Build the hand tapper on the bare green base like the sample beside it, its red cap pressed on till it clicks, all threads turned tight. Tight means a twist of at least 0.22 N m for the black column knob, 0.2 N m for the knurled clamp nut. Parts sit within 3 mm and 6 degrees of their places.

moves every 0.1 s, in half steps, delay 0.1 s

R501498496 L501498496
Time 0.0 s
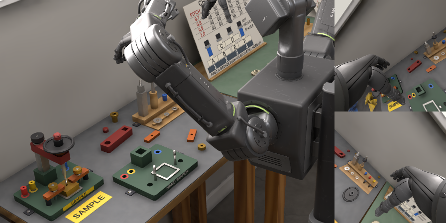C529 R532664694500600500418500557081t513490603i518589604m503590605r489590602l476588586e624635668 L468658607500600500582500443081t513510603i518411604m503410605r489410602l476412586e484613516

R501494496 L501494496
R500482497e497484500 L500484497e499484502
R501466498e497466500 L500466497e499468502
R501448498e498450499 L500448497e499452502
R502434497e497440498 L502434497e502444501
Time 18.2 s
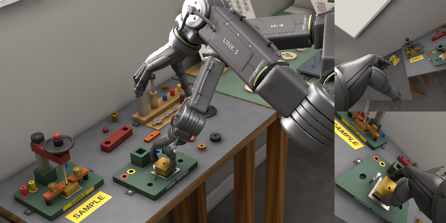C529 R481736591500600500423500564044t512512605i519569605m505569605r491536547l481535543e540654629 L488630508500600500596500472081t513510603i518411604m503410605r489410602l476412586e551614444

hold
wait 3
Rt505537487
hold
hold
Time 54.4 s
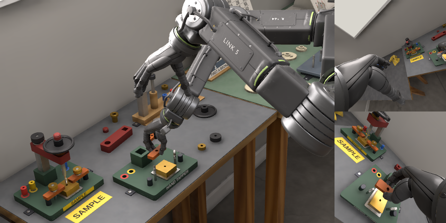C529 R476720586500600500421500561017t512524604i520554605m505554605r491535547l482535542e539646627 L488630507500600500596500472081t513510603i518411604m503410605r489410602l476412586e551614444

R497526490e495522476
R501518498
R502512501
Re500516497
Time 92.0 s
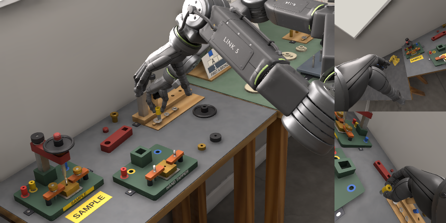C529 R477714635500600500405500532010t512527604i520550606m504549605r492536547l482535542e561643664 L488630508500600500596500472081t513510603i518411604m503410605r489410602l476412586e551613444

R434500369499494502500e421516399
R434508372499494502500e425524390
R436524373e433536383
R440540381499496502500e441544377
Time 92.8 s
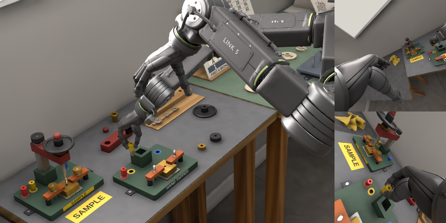C529 R457723597501600500404501527010t512527604i520550606m504549605r492536547l482535542e540653631 L488630508500600500596500472081t513510603i518411604m503410605r489410602l476412586e552614444

R499538494
R502524501
R503516502
hold
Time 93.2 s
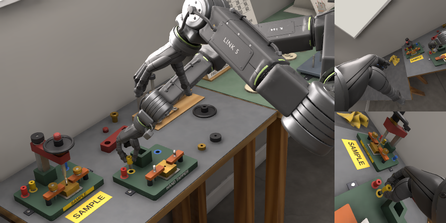C529 R456731594501600499404501527010t512527604i520550606m504549605r492536547l482535542e539659625 L488630508500600500596500472081t513510603i518411604m503410605r489410602l476412586e551614444

R503504502t502516495i498488496m501495498
hold
hold
hold
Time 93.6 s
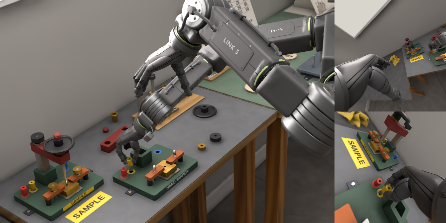C529 R456732595500600500404500527010t511527605i521550606m506549605r492536547l482535542e539660625 L488630508500600500596500472081t513510603i518411604m503410605r489410602l476412586e551614444

hold
R505498504499500504500
R506500505496500509500
R506502505
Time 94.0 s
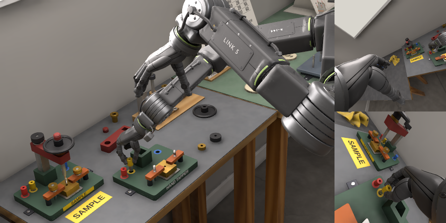C529 R456732595500600500404500527010t511527605i521549606m506549606r492536547l482535542e540660625 L488630508500600500596500472081t513510603i518411604m503410605r489410602l476412586e551614444

R505504504t504516495
R503506502
R504506501
R504508501
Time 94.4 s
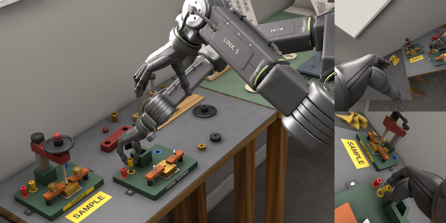C529 R456733595496600498404497527010t511527605i521549606m506549606r492536547l482535542e540660627 L488630508500600500596500472081t513510603i518411604m503410605r489410602l476412586e551614444

R504510501
R503512502t505516494
R503514502
R502514501
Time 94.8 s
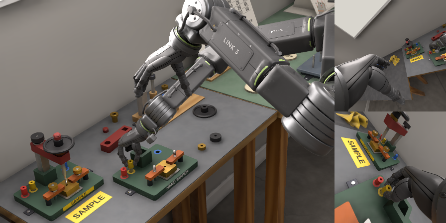C529 R456735595496600498404497527010t512527605i521550606m506549606r492536547l482535542e540661627 L488630508500600500596500472081t513510603i518411604m503410605r489410602l476412586e551614444

R503512500
R503508500
R504504501
hold
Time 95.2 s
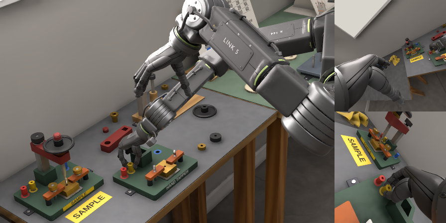C529 R456737595496600498404497527010t513527604i521550606m506549605r492536547l482535542e540663626 L488630508500600500596500472081t513510603i518411604m503410605r489410602l476412586e551614444

hold
Rt502508498i498494498m500497499
Rt500499500i500499500m500499500
Ri500501500m500501500
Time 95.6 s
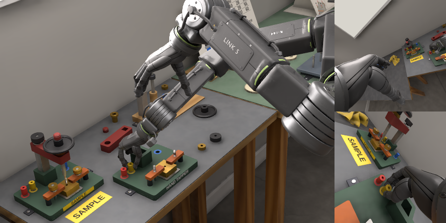C529 R456737595496600498404497527010t513527604i521550606m506549605r492536547l482535542e540663626 L488630508500600500596500472081t513510603i518411604m503410605r489410602l476412586e551614444

Rt500499500i500502500m500502500
Rt500498500i500502500m500503500
Rt500497500i500502500m500503500
Rt500493500i499508499m500509500r500500502l500499503
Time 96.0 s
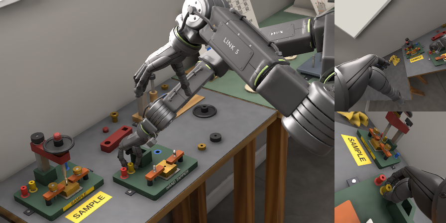C529 R456737595496600498404497527015t512525604i521553606m506551606r492536547l482535542e540663626 L488630508500600500596500472081t513510603i518411604m503410605r489410602l476412586e551614444

Rt500496500i499507499m500507500r500499503
Ri499504499r500498506l501498505
Rm499501500l500499502
R503484502r500500503l501498503
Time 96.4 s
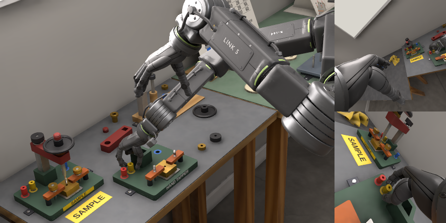C529 R456737595496600498404497527027t512520604i520559605m506559606r492535551l482534546e540663626 L488630508500600500596500472081t513510603i518411604m503410605r489410602l476412586e551614444

R505458504r500500502
R514432521t500499500i500502500m500502499e503450542
R532414547r500500502l500500501e515434577
R549416578m500501500e528426599
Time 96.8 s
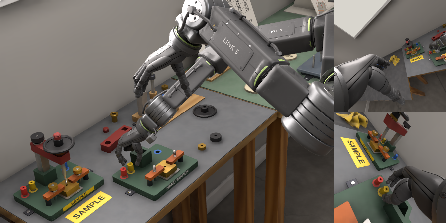C529 R457733596496600498404497527028t512519604i520559605m505559605r492534554l482532549e540660628 L488630508500600500596500472081t513510603i518411604m503410605r489410602l476412586e551614444

R564432601500500497500
R573456616l500501501
R578476625
R580490626e574476607
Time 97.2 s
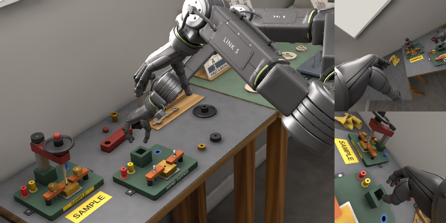C529 R465721609496600498404497527029t512519604i520561605m505561605r492534555l482532550e546649645 L488630508500600500596500472081t513510603i518411604m503410605r489410602l476412586e551613444

R580496629
R580500629501500498500
R580500629
R580500629502500497500e588490572
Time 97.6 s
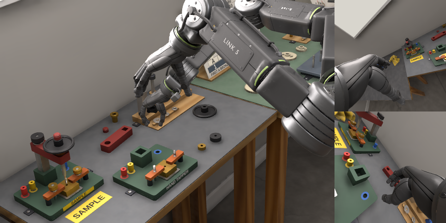C529 R476720629497600498404497527030t512519604i520561605m505560605r492534556l482533550e559646662 L488630508500600500596500472081t513510603i518411604m503410605r489410602l476412586e552614444

R577502629e590490564
R574502630e589488555
R569504631e586494548
R565502633500502497500e581492539
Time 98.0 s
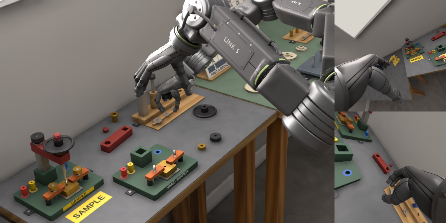C529 R488720649498600499404498527030t512519604i520561605m505560605r492534556l482533550e574645673 L488630508500600500596500472081t513510603i518411604m503410605r489410602l476412586e551614444

R557500636e576496533
R544500640502502497500e563508526
R526500641
R497502636
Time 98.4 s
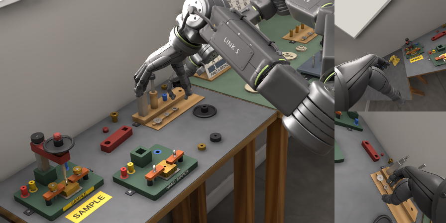C529 R497721671499600499404499528030t512519604i520561605m505560605r492534556l482533550e587644680 L488630508500600500596500472081t513510603i518411604m503410605r489410602l476412586e551614444

R460500628
R432502612503500500500
R416506594
R424514570
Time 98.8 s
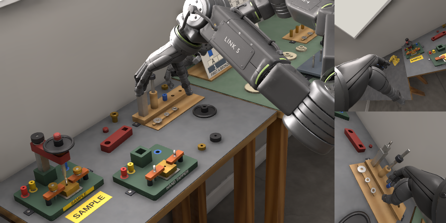C529 R494721692500600499404500528030t512519604i520561605m505560605r492534556l482533550e585647679 L488630508500600500596500472081t513510603i518411604m503410605r489410602l476412586e551614444

R446522544
R470526523
R487524507
R497518500
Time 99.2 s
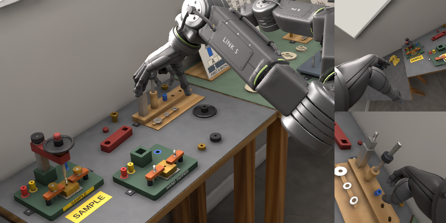C529 R484724701500600500404500528030t512519604i520561605m505560605r492534556l482533550e573655672 L488630508500600500596500472081t513510603i518411604m503410605r489410602l476412586e551614444

R501512498
R501508498500500500500
hold
hold
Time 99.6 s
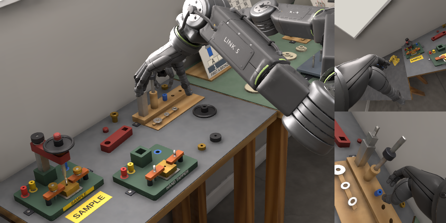C529 R483727702500600500404500528030t512519604i520561605m505560605r492534556l482533550e571657671 L488630508500600500596500472081t513510603i518411604m503410605r489410602l476412586e551614444

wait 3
R502496497
R501496496
hold
R501498496
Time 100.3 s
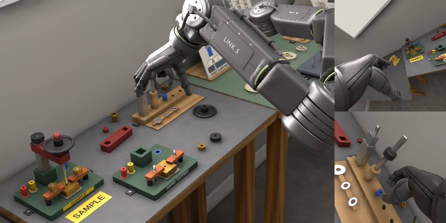C529 R483727702500600500404500528030t512519604i520561605m505560605r492534556l482533550e571657670 L488630508500600500596500472081t513510603i518411604m503410605r489410602l476412586e551614444

hold
hold
hold
R507524498t501502500i500497500m500497500
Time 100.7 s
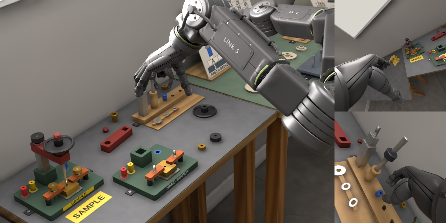C529 R483727701500600500404500528030t512519604i520561605m505560605r492534556l482533550e571657670 L488630508500600500596500472081t513510603i518411604m503410605r489410602l476412586e551614444

R507546498t501504500i500498500m500498500
R507558498t501509498i499496499m500496498r500500498l500500498
R505552496t500501500i500499500m500499500r499500500l500499500
R505536496
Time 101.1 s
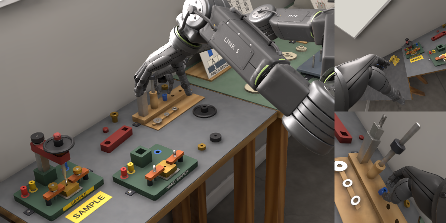C529 R483734701500600500404500528020t513524604i520558605m505557604r492534555l482533549e570661669 L488630508500600500596500472081t513510603i518411604m503410605r489410602l476412586e551614444

R504518498r500500501l500500501
hold
Rt500502500i500498500m500497500
Rt500505500i500495500m500495500
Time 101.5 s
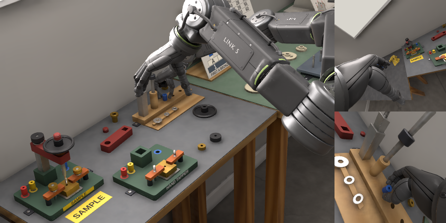C529 R483737701500600500404500528024t513522604i520558605m505558605r492534556l482533550e568664667 L488630508500600500596500472081t513510603i518411604m503410605r489410602l476412586e551614444

Rm500495500
Rt500504500i500495500m500495500
Rt500504500i500495500m500495500
Rt500499500i500495500m500494500
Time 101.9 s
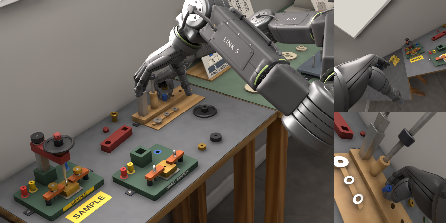C529 R483737701500600500404500528014t513526605i520553605m505552606r492534556l482533550e568664667 L488630508500600500596500472081t513510603i518411604m503410605r489410602l476412586e551614444

Rt500503499i499499499m500498499
Rt501510497i499497499m500497498r500500498l501500499
Rt502517495i499496498m500496497l501500498
Rt501516495i499494498m500494497r500500497
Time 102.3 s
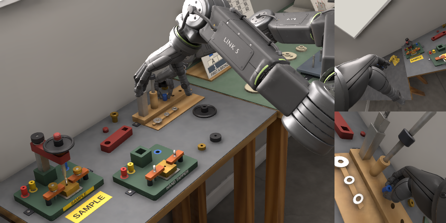C529 R483737701500600500404500528012t513526604i520551605m505550605r492534555l482533550e568664667 L488630508500600500596500472081t513510603i518411604m503410605r489410602l476412586e551614444

R504494498i499492497m500493496l501500498
R503478500r500500498l501500498
R504454498r500500498l500500498
R506424495m499493497r500500498l500500498e521438529
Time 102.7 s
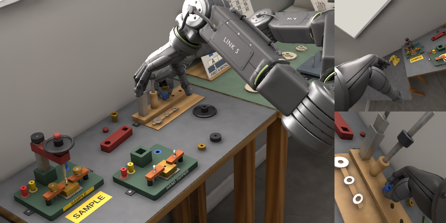C529 R483736701500600500404500528011t513528604i520551605m506550605r492534552l483533547e569664667 L488630508500600500596500472081t513510603i518411604m503410605r489410602l476412586e551614444

R514404488
R536402470r500500498l500500498
R557416445
R560448412
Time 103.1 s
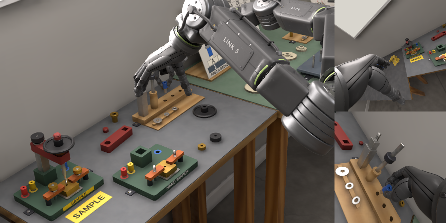C529 R486722699500600500404500528010t513528604i521551605m505550605r492534550l482533545e574653673 L488630508500600500596500472081t513510603i518411604m503410605r489410602l476412586e552614444

R546478384r500501498l500501499e549462525
R520500365498498499500e517488508
R498510358e486502495
R482514355e467504485
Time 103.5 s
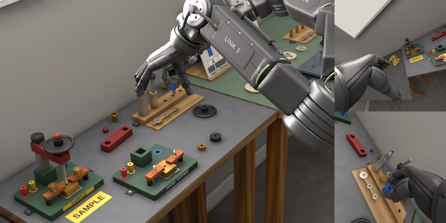C529 R492718682500600500404500528010t513528604i521551605m505550605r492535548l482534544e584644678 L488630508500600500596500472081t513510603i518411604m503410605r489410602l476412586e551614444

R475514358
R471514360r499501499l500501499
R467514362
R464516362499498502500e427516454
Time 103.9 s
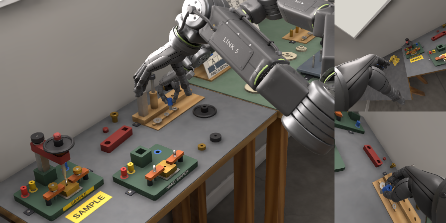C529 R488721659500600500404500527010t513528604i521551605m505550605r492535547l482534543e577645675 L488630508500600500596500472081t513510603i518411604m503410605r489410602l476412586e551614444

R463516361e418514445
R462516362
R463516364
R467520375
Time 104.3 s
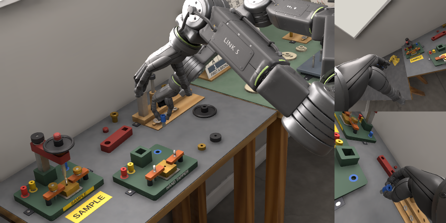C529 R481724638500600500404500526010t513528604i521551605m505550605r491535547l482535543e565648668 L488630508500600500596500472081t513510603i518411604m503410605r489410602l476412586e551614444

R473524391
R481530420
R489530449
R495526474e479516471
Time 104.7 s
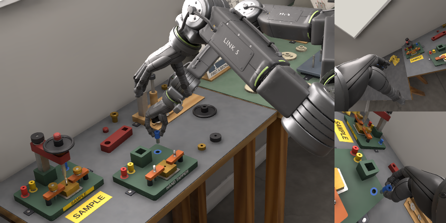C529 R477728621500600500404500526010t513528604i521551605m505550605r491535547l482535543e555652658 L488630508500600500596500472081t513510603i518411604m503410605r489410602l476412586e552614444

R500520490
R501514498
R503510500
hold
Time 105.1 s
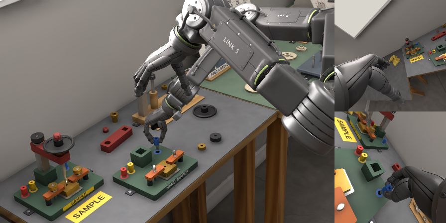C529 R476732619500600500404500526010t513528604i521551605m505550605r491535547l482535543e553654655 L488630508500600500596500472081t513510603i518411604m503410605r489410602l476412586e551613444

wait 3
R503498502
hold
R504500505
hold
hold
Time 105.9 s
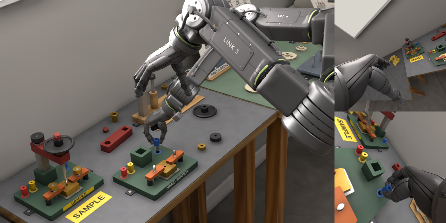C529 R476732619500600500404500526010t513528604i521551605m505550605r491535547l482535543e553655655 L488630508500600500596500472081t513510603i518411604m503410605r489410602l476412586e551613444

hold
hold
Rt502515495m500494498r500501500
R504498501498500503500
R506500502
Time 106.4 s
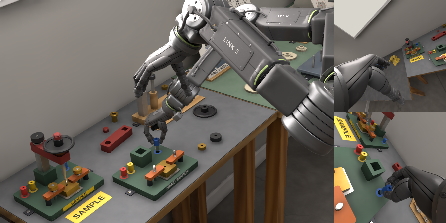C529 R476732619500600500404500526010t513528604i521551605m505550605r491536547l482535543e553655655 L488630508500600500596500472081t513510603i518411604m503410605r489410602l476412586e551613444

R506504502
R504506501499500502500
R503506500
R502506501
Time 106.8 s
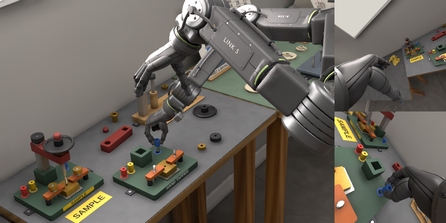C529 R477733619499600499404499526010t513528604i521551605m505550605r491536547l482535543e554655656 L488630508500600500596500472081t513510603i518411604m503410605r489410602l476412586e551613444

R502510501
R502512501
R503514500
R503514500
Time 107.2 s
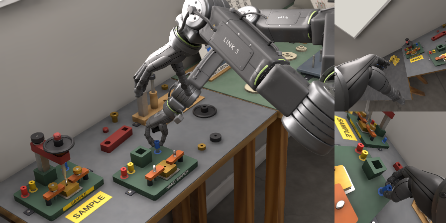C529 R476735619499600499404499526010t513528604i521551605m505550605r491536547l482535543e554656655 L488630508500600500596500472081t513510603i518411604m503410605r489410602l476412586e551613444

R504514501
R503510502
R503506502
hold
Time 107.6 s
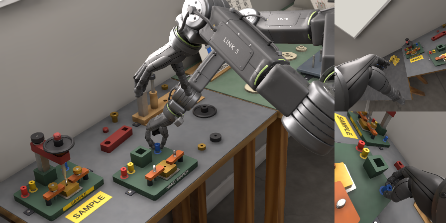C529 R477737619498600499404499526010t513528604i521551605m505550605r491536547l482535543e554658655 L488630508500600500596500472081t513510603i518411604m503410605r489410602l476412586e551613444

R503500500
hold
hold
hold
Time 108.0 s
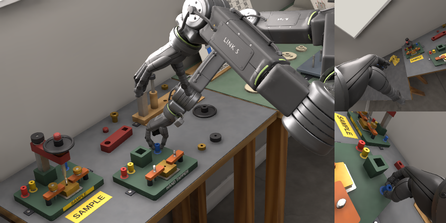C529 R477737619498600499404499526010t513528604i521551605m505550605r491536547l482535543e554658655 L488630508500600500596500472081t513510603i518411604m503410605r489410602l476412586e551613444

Rt502511497i498494498m500495498
Rt501504499i499498499m500498499
Rt500499500i500501500m500501500
Rt500499500
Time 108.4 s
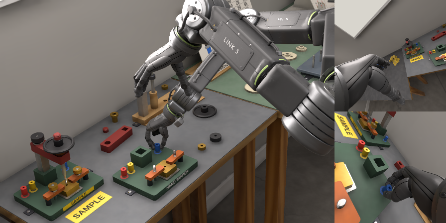C529 R477737619498600499404499526012t513527604i520552605m505551605r491536547l482535543e554658654 L488630508500600500596500472081t513510603i518411604m503410605r489410602l476412586e551613444

Rt500498500i500502500m500502500
Rt500498500i500502500m500503500
Rt500495500i500506500m500507500r500499501l500500501
Rt500495500r500500503
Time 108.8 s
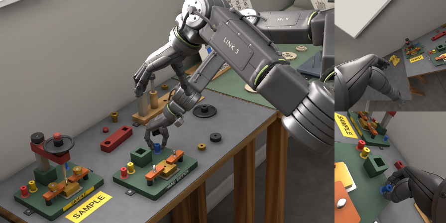C529 R477737619498600499404499526017t513525604i520555605m505554606r491536547l482535543e554658654 L488630508500600500596500472081t513510603i518411604m503410605r489410602l476412586e551613444

Rr500498505l500499503
Rt500498500r500499503l501497504
R502496501r500498503l501499505
R502484501r500499503
